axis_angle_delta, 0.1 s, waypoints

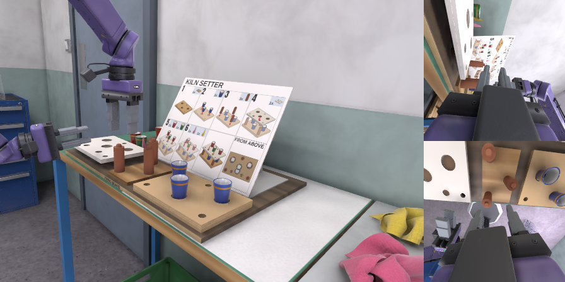R 484 97 149, 0 -1 -100, 60 -80 1, 52. L 393 203 109, 98 15 13, -13 -1 99, 22. Base. Camera 388 -639 307, 42 87 -25, 91 -42 6

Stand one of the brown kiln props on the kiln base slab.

right position: -0.8 1.8 -1.9; rotation: 0.06 -0.01 1.00 1.7
left position: -1.7 4.3 -2.6; rotation: -0.13 0.50 0.86 11.7
base: -0.1 0.0 -0.1
